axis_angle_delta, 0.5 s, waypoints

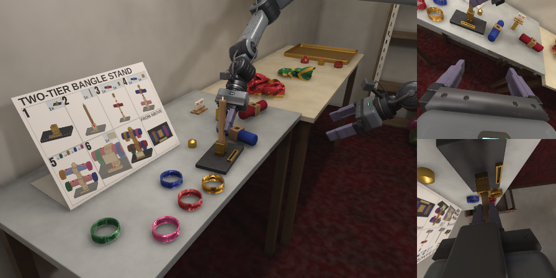R 659 -36 106, 59 45 -67, -60 80 0, 15. L 403 158 139, 45 -68 -58, -77 -62 15, 94. Base. Camera 1122 706 532, -43 -77 -47, -88 48 1

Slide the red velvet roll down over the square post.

right position: 0.0 0.0 0.0; gripper: 3.6
